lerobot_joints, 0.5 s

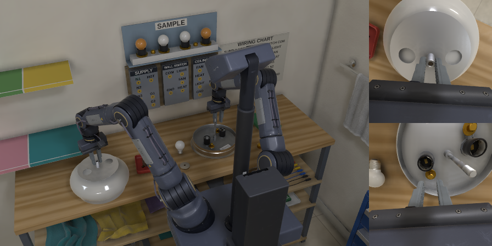R joints -9 44 -6 76 -18 63 6, 568 -186 958, 0 0 -100, -12 99 0, 24. L joints 0 20 -35 90 -7 63 -14, 416 449 1015, 0 0 -100, -27 96 0, 17. Torso joints 533. Base. Camera -819 460 2042, 77 -26 -58, -34 -94 -3
{"right_j1.pos": -8.8, "right_j2.pos": 44.3, "right_j3.pos": -5.8, "right_j4.pos": 75.6, "right_j5.pos": -17.7, "right_j6.pos": 62.7, "right_j7.pos": 6.3, "right_grip.pos": 21, "left_j1.pos": 0.3, "left_j2.pos": 19.6, "left_j3.pos": -34.5, "left_j4.pos": 90.3, "left_j5.pos": -6.7, "left_j6.pos": 62.7, "left_j7.pos": -13.7, "left_grip.pos": 16, "t1.pos": 533.1, "forward.pos": 0.0, "left.pos": 0.0, "turn_left.pos": 0.0}

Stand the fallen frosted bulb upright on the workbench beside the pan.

{"right_j1.pos": -8.8, "right_j2.pos": 44.0, "right_j3.pos": -5.9, "right_j4.pos": 75.3, "right_j5.pos": -17.5, "right_j6.pos": 63.4, "right_j7.pos": 6.5, "right_grip.pos": 28, "left_j1.pos": 0.0, "left_j2.pos": 19.4, "left_j3.pos": -34.5, "left_j4.pos": 90.2, "left_j5.pos": -6.9, "left_j6.pos": 63.0, "left_j7.pos": -13.5, "left_grip.pos": 13, "t1.pos": 533.2, "forward.pos": 0.0, "left.pos": 0.0, "turn_left.pos": 0.0}
